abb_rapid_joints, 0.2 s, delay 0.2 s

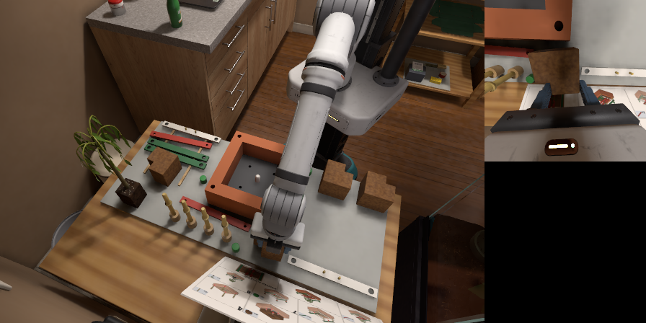R joints -25 50 78 0 52 -6, 648 270 105, 0 0 -100, -51 86 0, 55. Torso joints 488. Camera 857 387 797, -39 -42 -82, -72 70 -1
MoveAbsJ [-24.7,50.2,77.7,-0.1,52.2,-6.2], vmax, fine, tool0;
g_MoveTo 54.5;
Set_torso [488.5];

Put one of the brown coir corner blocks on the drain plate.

MoveAbsJ [-24.2,40.2,81.1,-0.1,58.6,-6.0], vmax, fine, tool0;
g_MoveTo 44.6;
